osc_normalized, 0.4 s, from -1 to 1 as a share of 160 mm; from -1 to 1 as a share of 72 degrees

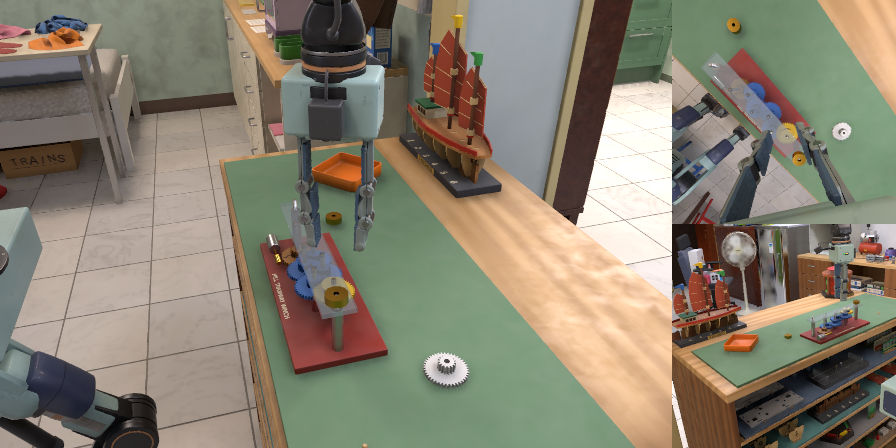R 512 -158 138, -1 0 -100, 90 -44 -1, 42. Base. Camera 378 -682 465, 21 83 -51, 97 -26 -2

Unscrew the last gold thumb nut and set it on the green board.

[-0.057, -0.218, 0.000, -0.005, -0.004, -0.652, 0.39, 0.000, 0.000, 0.000]
